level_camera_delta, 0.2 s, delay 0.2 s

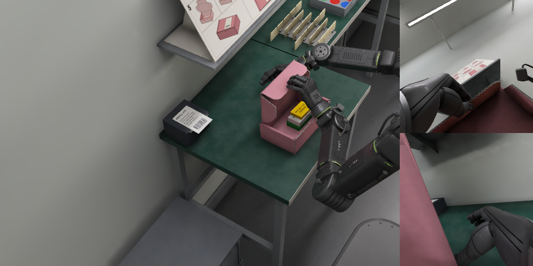R 159 1372 1368, -51 57 -64, -80 -4 60, 81, tips 13 -11 103, 18 89 104, 3 90 105, -11 90 102, -23 87 86. L 209 1235 1260, -64 17 75, 10 98 -14, 0, tips 12 -32 104, 17 -42 105, 4 -43 105, -9 -42 102, -24 -40 92. Base. Camera 2234, -6 76 65, 100 8 0

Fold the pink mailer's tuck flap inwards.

R500500500500500500500t500499500i500500500m500499500r500500500l500501499 L500500500500500500500t502476489i499513494m500503499r500504498l499500500 B500500500
